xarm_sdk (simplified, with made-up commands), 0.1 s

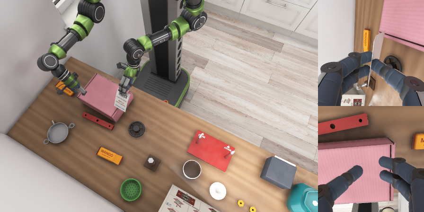R 570 -146 974, 0 0 -100, -5 -100 0, 24, tips 0 -21 145, 12 20 146, -12 20 146. L 475 77 998, 82 -5 -57, -57 0 -82, 0, tips 0 7 144, 12 -5 146, -12 -6 146. Base. Camera 799 508 1965, -32 -22 -92, -46 88 -5
right.set_servo_cartesian([570.0, -146.0, 974.3, 179.9, 0.1, -2.8])
right.set_gripper_position(159)
right.move_thumb(0.0, -20.7, 145.3)
right.move_index(11.5, 19.8, 146.5)
right.move_middle(-11.5, 19.9, 146.5)
left.set_servo_cartesian([474.5, 77.0, 998.4, -124.7, -1.6, -92.1])
left.set_gripper_position(0)
left.move_thumb(0.0, 7.3, 144.2)
left.move_index(11.5, -5.0, 146.5)
left.move_middle(-11.5, -6.4, 145.7)
base.move(0.0, 0.0, 0.0)

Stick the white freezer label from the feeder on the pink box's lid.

right.set_servo_cartesian([570.2, -146.2, 974.2, 180.0, 0.1, -2.8])
right.move_thumb(0.0, -20.7, 145.2)
right.move_index(11.5, 20.2, 146.6)
right.move_middle(-11.5, 20.0, 146.6)
left.set_servo_cartesian([480.4, -9.6, 997.3, -120.7, -0.4, -92.7])
left.move_thumb(0.0, 0.4, 141.3)
left.move_index(11.5, 2.8, 142.8)
left.move_middle(-11.5, 0.1, 142.7)
base.move(0.0, -0.2, 0.0)
